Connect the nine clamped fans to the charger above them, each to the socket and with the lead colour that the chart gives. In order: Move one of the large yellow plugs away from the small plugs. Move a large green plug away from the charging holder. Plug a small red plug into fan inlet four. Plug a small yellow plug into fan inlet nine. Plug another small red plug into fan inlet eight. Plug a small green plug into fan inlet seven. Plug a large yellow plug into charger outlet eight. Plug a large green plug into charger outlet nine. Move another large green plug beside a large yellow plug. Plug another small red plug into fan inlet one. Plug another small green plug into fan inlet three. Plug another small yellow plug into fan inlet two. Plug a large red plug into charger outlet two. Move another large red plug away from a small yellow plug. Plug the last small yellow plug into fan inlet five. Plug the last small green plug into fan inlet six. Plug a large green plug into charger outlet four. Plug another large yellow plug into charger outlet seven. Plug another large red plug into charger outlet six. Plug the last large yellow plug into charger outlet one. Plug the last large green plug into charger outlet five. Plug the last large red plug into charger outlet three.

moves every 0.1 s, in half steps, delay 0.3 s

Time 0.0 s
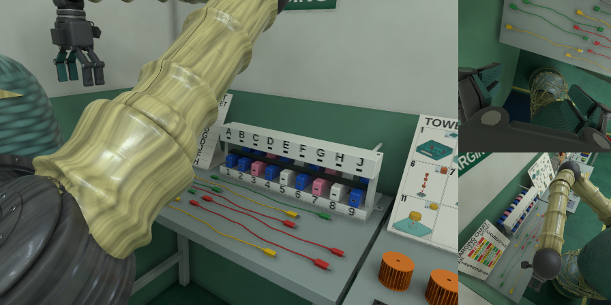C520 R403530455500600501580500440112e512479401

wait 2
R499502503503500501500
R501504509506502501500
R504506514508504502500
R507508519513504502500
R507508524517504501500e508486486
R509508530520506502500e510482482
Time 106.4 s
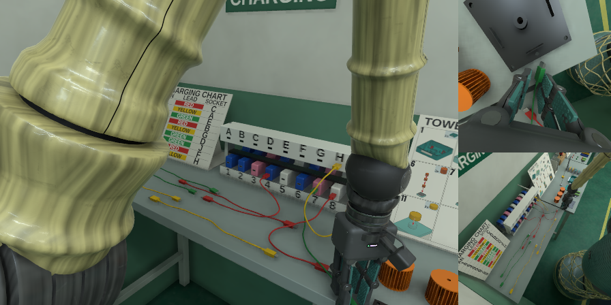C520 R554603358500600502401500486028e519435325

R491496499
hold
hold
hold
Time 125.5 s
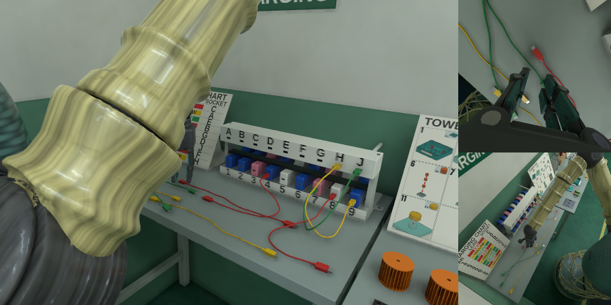C520 R467596461501600504600498505030e515459381

R510498524500434500500e550550506
R509504522502438499500e546550508
R507514519503450501500e532542509
R505522513501464502500e522536511
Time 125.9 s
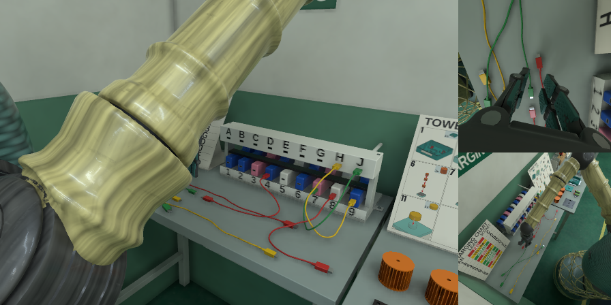C520 R469595467498600505581499558030e530472382

R503524507500480500500
R499520503500492500500
R497512499
hold
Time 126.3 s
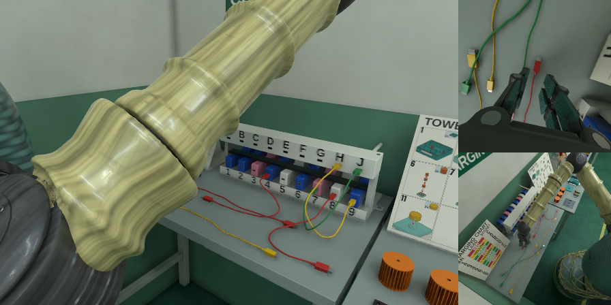C520 R471598470496600504562500578030e534479383

hold
hold
hold
R498506501500496500489
R499512503500494500500
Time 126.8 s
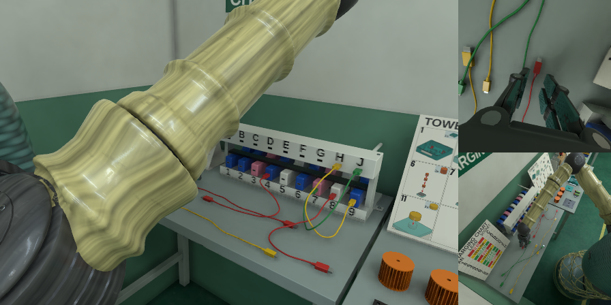C520 R470600470496600504561500579030e535480385

R499518503500496500500
R500520500
R499516498
R499510498
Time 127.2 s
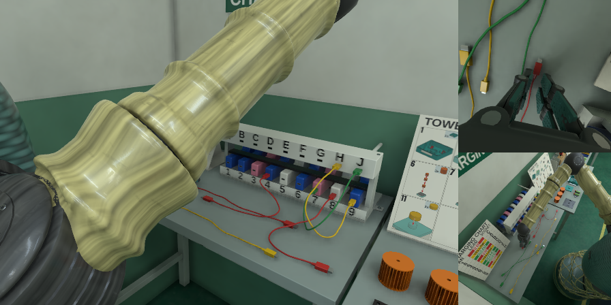C520 R470603470495600504559500581019e535482386

hold
hold
R500500500500500500490
hold
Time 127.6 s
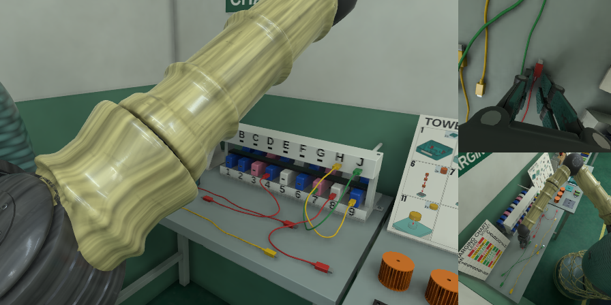C520 R470605470495600504559499581019e534482387

hold
hold
hold
R494490502500502500494
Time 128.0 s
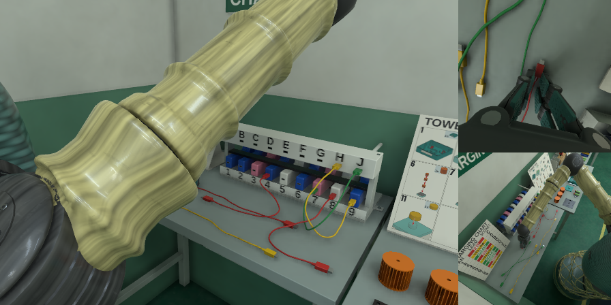C520 R470605470495600504558499581013e534482387

R488478507e496494500
R478462515500508500500e486486501
R471452520500520500500e474474504
R475446519502538499500e464458497
R485448510502554499500e461450490
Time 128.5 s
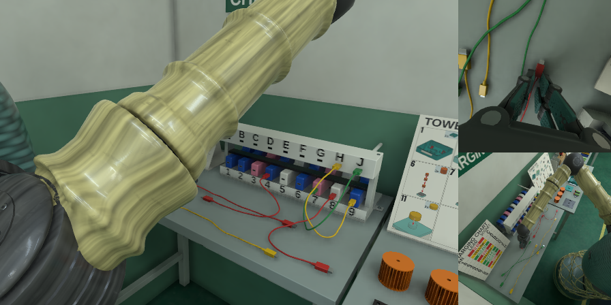C520 R469602471496600504560499580012e534482387

R504460500501562502500
R520472496501566502500
R536486492500568500500
R543494489500568500500e476460477
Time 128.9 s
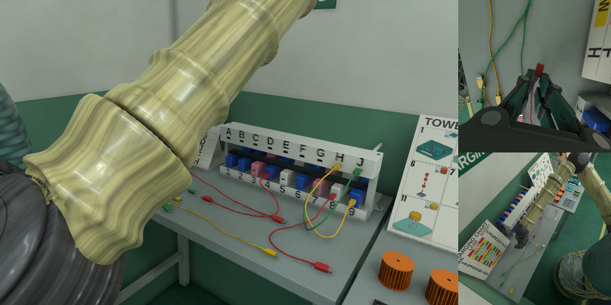C520 R465591474497600506582498557012e527474386

R547498488502568499500e479466480
R549500487502568499500
R548498490500568500500
R546500490499568498500e466470490
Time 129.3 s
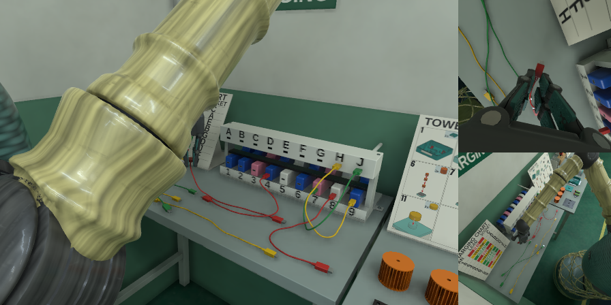C520 R473588472500600508600499509012e521464381

R547504494499562498500
R545510504502552499500
R538514515502534499500
R530520522499518498500
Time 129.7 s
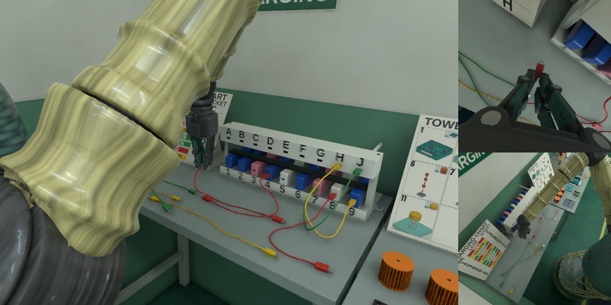C520 R483588470505600507591498459012e515457378

R521518522
R513510516
hold
R501498502
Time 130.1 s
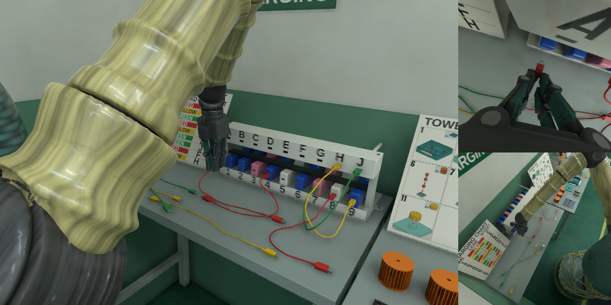C520 R491592473507600506580498440012e512457380

R500500500
hold
hold
hold
hold
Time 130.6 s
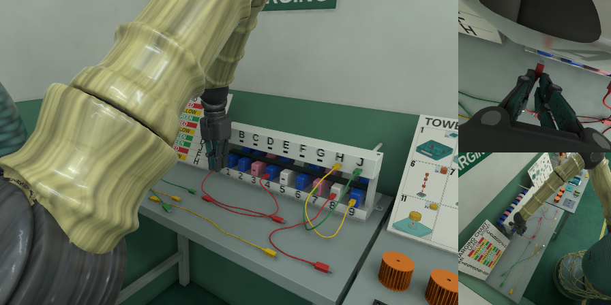C520 R492593475507600506580498440012e512458382

R501500502
R502500506501500502500
R504502509
R506502510502500499500e506506504
R506502509503500497500e499502503
R506502509505500496500
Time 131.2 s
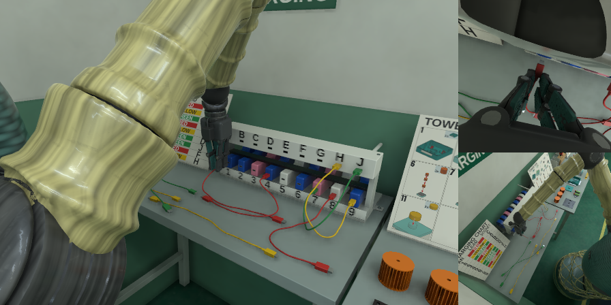C520 R493593476506600507580499440012e512458382

R509502512505500496500
R510500513
R510500515
R513500516
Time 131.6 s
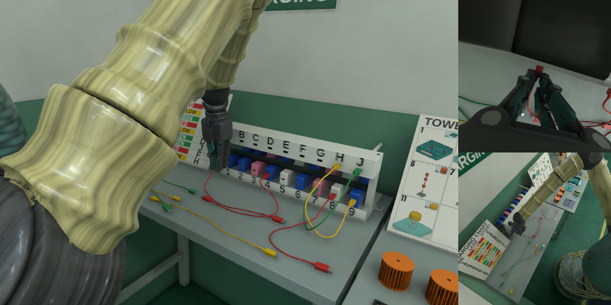C520 R493593477508599509580499440012e512459383

R500500500500500500500
R500500500502500499500
hold
hold
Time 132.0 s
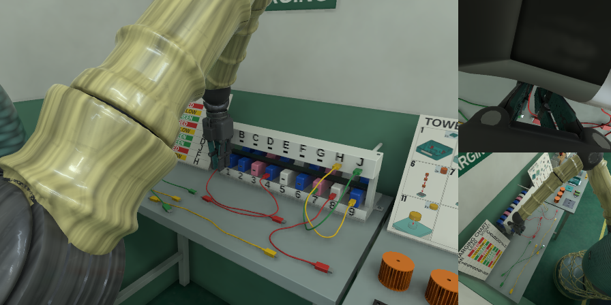C520 R494593478508599508580498440012e512460383

hold
hold
R501500502502500499500
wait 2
R501500502502500499511
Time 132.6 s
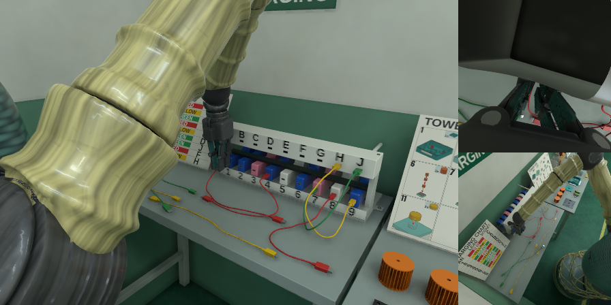C520 R494593478508599509580499440012e512459383

hold
hold
hold
R499498498
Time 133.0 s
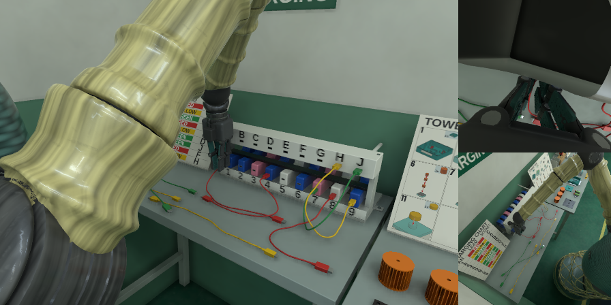C520 R494593478508599510580499440013e512459383

R495490493
R491484488500502500500
R484476483500510500500
R478474478498520501500
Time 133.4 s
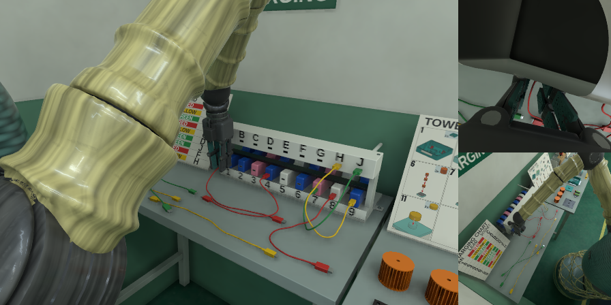C520 R494593478509599510580499440023e511458382

R472480479498538501500
R469492482498552501503e439474505
R470502484498560501500e435480511
R470506484499564503500e430482513
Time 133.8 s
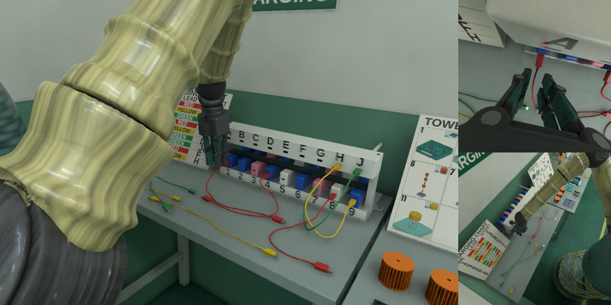C520 R490588473510599508569499428023e504452380

R467508483499564503500e430484513
R467508483499564503500e430488513
R467510483501564502500e432490512
R469512482500564500503e435492511
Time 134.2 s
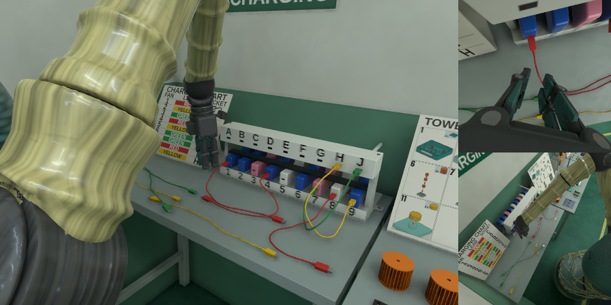C520 R483589470511599503529499404026e490448382

R467512481499564503500
R467512481499564503500
R469512482501564502500
R469514482501560502500
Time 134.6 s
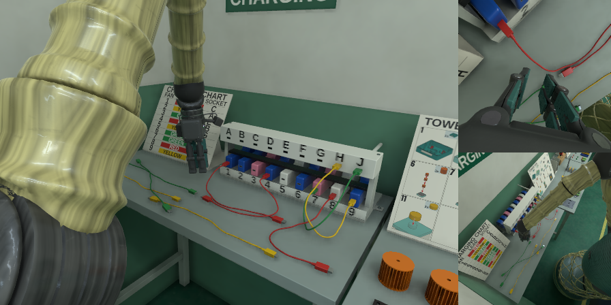C520 R476591466510599498481500402029e475446385

R475522486501550502500e459504510
R484528491501536502500e475510514
R491530495500518500500e495512515
R495522498500506500500e510510513
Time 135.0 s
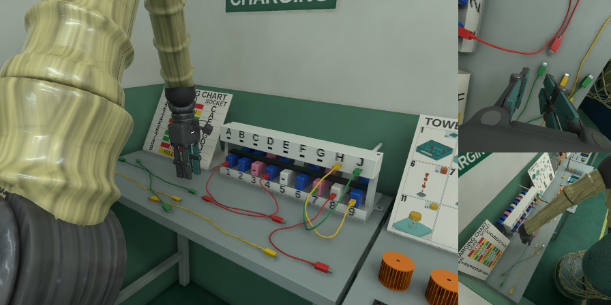C520 R470595462507600495441500419029e463446387

R497512499e511506506
hold
hold
hold
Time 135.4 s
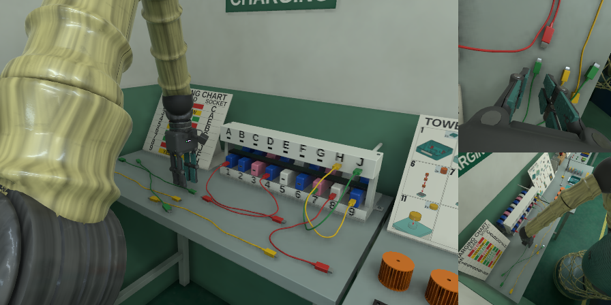C520 R468600462507600494434500425029e463448389

hold
R503508501500498500493
R503516503501496502500
R503522501
R502520499500498500500
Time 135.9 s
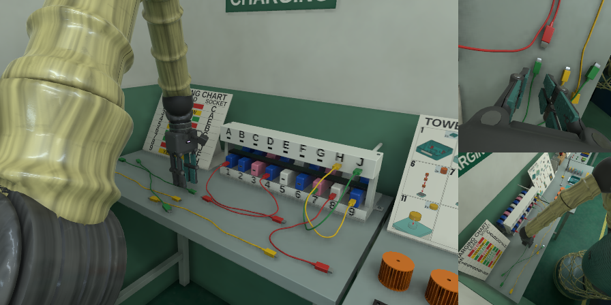C520 R468600462507600494434500425029e463449389

R500514500
R498508501
hold
R500502500500500500490
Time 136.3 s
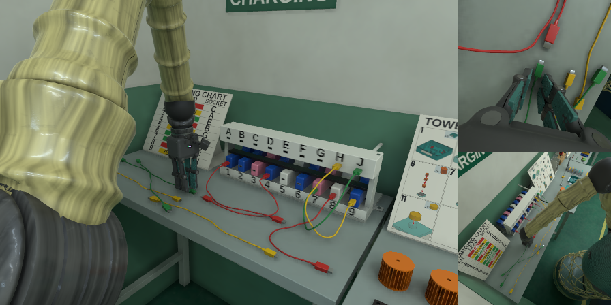C520 R469604462506600494436500423022e464451392

R500502500500500500490
R500502500500500500490
R499502498500500500495
hold
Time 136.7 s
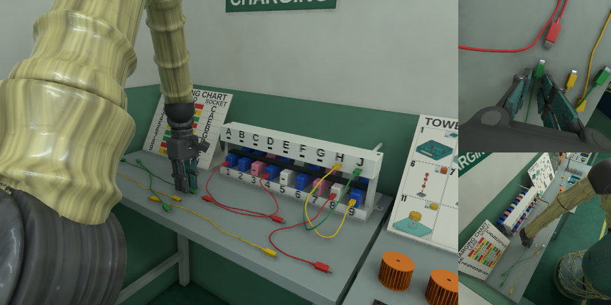C520 R469605462506600495436500423021e464451392

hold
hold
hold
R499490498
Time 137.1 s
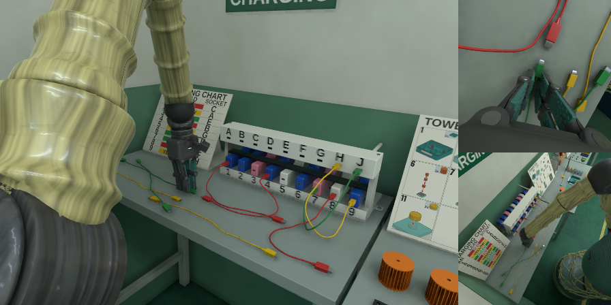C520 R469605462506600495436500423012e464451392

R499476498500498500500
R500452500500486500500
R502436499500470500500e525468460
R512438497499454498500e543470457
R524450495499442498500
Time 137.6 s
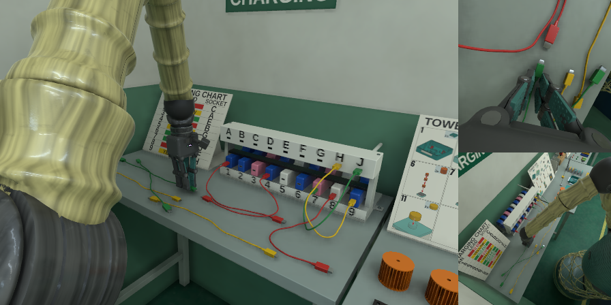C520 R469602462506600495437500422013e464450391

R540470493498434501500
R556488489498432501500
R565498485500434500500e593504474
R569498485499432498500e598508470
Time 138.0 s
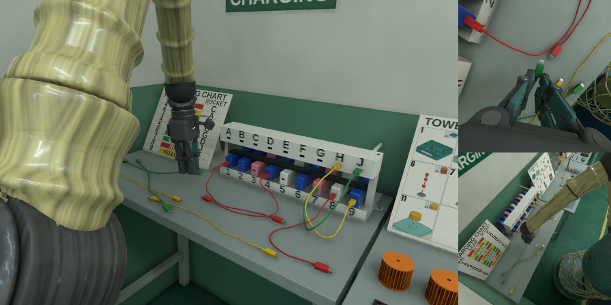C520 R472589461508600497470500405013e472444382

R569498485499432498500e599512467
R569500485499432498500e598516465
R568502486499434498500e597520463
R568500488502434499500
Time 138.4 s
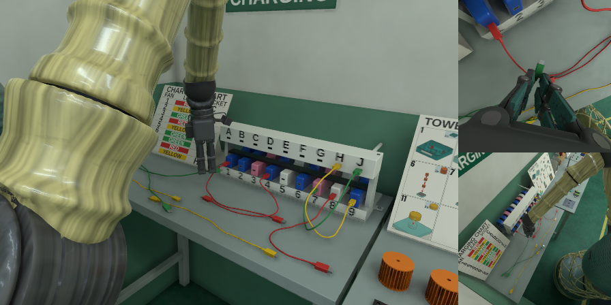C520 R486588458509600501521499402012e492444375

R564504494502440499500
R560510500499450498500
R549516515499468498500
R536518525500484500500e536532509
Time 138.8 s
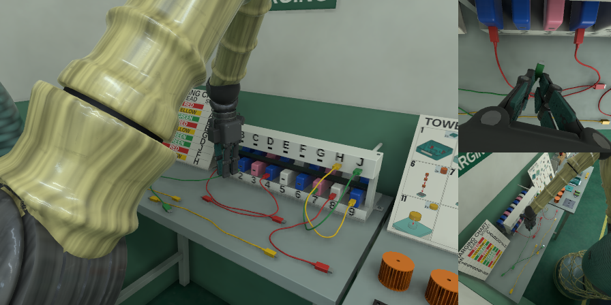C520 R503589455507600506569499428012e519450365

R521516522500492500500e520524513
R512510515e508512510
R503502507e500504506
Re499500503
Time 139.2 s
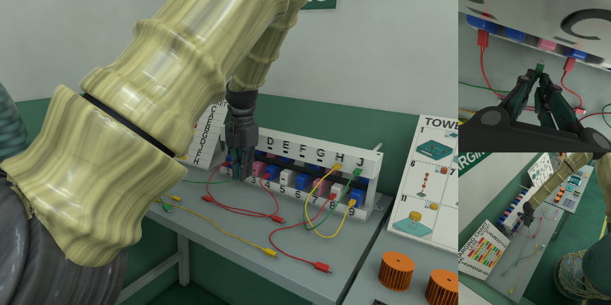C520 R512592459506600506580499440012e528457365

hold
R500500500
hold
hold
hold
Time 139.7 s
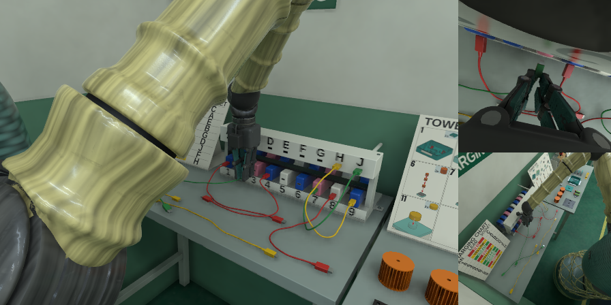C520 R512593460506600506580499440012e528458366

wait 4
R502498506
R504498509501500497500
R506500509
R506502509503500497500
R506500510505500496500
R506500510505500496500
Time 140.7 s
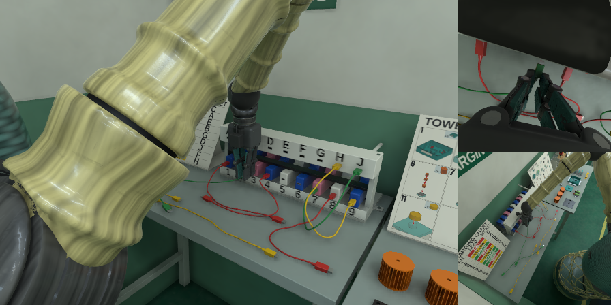C520 R513593461507600507580498440012e528458367

R510500513
R512500515504500499500
R501502502500500500500
R497500497502500499500
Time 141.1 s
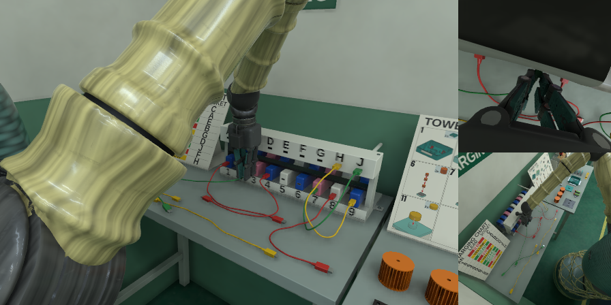C520 R513593462509599508580498440012e526457368

hold
R497500497
hold
hold
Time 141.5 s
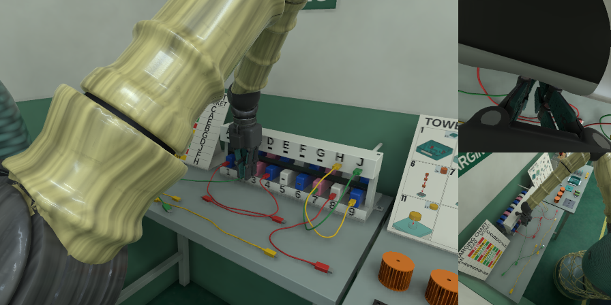C520 R514593463509599509580499440012e525457368

hold
R496500495
R495500493
hold
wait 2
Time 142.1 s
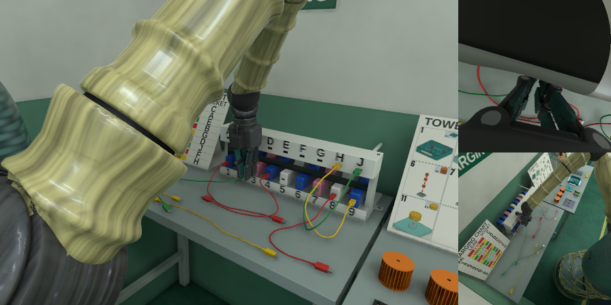C520 R514593463509599510580499440012e525457368

R501498504
R508498510
R509500512
hold
hold
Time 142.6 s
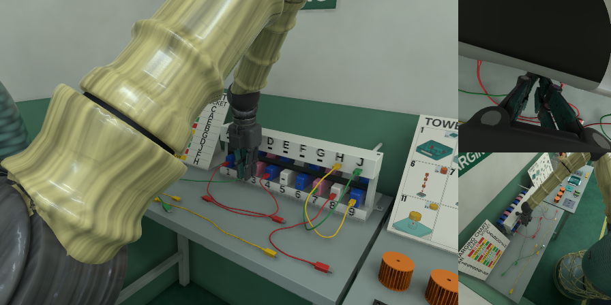C520 R514593463509599509580498440012e525457368

hold
R504500505
R500500500
hold
R500500500
hold
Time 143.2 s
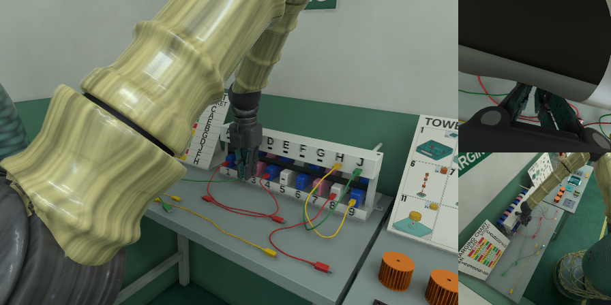C520 R514593463508599508580499440012e526458368

hold
R500500500502500499511
hold
hold
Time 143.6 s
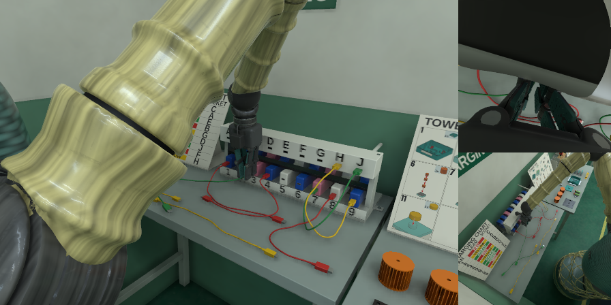C520 R514593463509599509580499440012e526457368

hold
R497496497
R493486492
R481478486498506501500
R466474479498518501500e470472490
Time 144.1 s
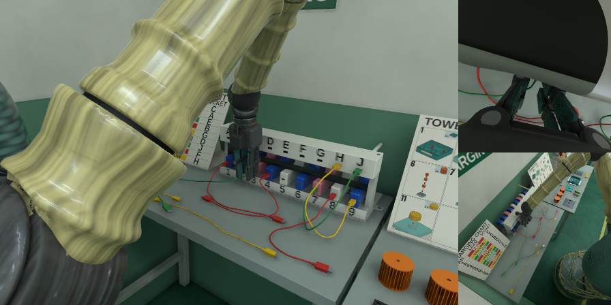C520 R514593463509599510580499440024e525456368

R448482478500534500500e443464503
R432494480498552501500e416462521
R420504482498564501503e397466532
R414510485499568503500
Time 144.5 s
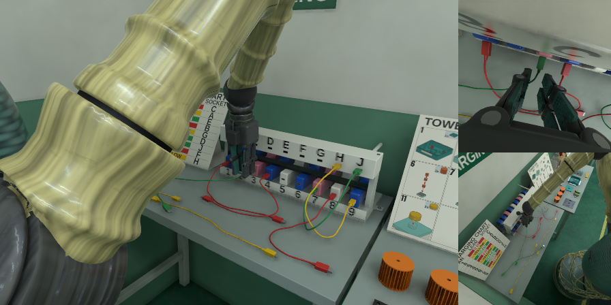C520 R510589460509599509576499435024e522453366

R414510485499570503504
R416510484499570503500
R414510485499570503500e400486525
R414510485500570504500
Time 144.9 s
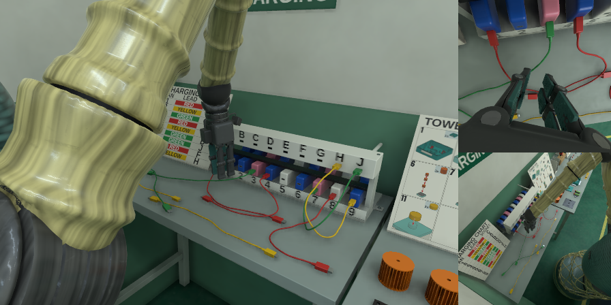C520 R494590456512599504541499409027e501445372

R418510483501568504503
R418512483501570504500
R425516485501562502500e422502514
R442526489501548502500e440510517
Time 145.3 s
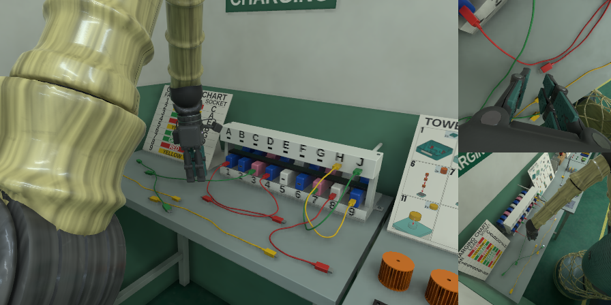C520 R476592453511599498489499401028e478442378

R465530494501530502500e467514520
R483528496501516502500e497514519
R494518500
hold
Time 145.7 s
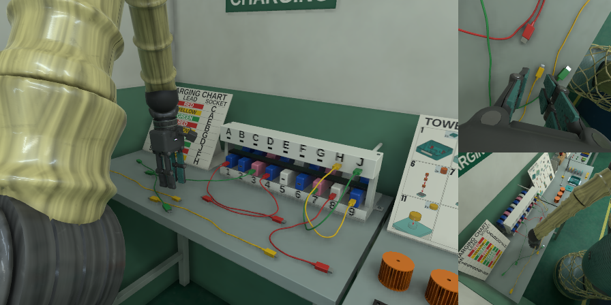C520 R460596450508600495447500415031e459442381

hold
hold
hold
hold
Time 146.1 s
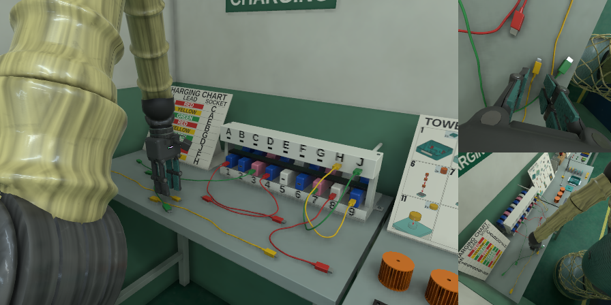C520 R458600449507600495441500419031e458444384

R503508501499502503492
R505518502
R506522504
R501520502
R497514499e506508510
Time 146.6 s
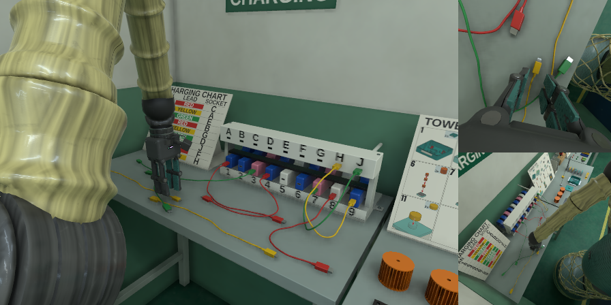C520 R458601449507600495441500420031e459444384

R500510500e513506506
Re510504503
R500506500
hold
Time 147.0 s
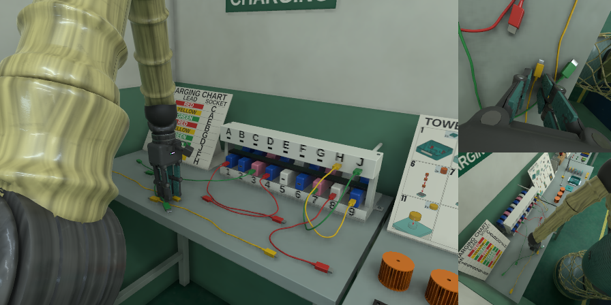C520 R458605450506600494440499420022e461447387

hold
R502502499500500500490
R502500499498500501490
R502500499498500501490
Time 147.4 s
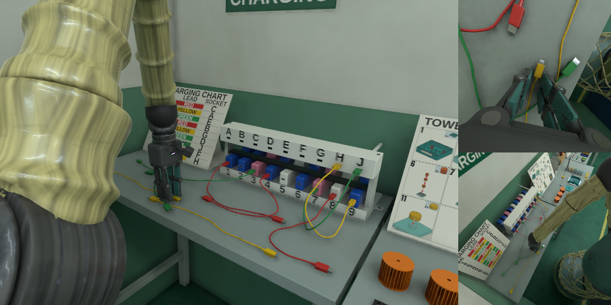C520 R458605450506600495440499420022e462447387

R500500500500500500496
hold
R500500500500500500495
hold
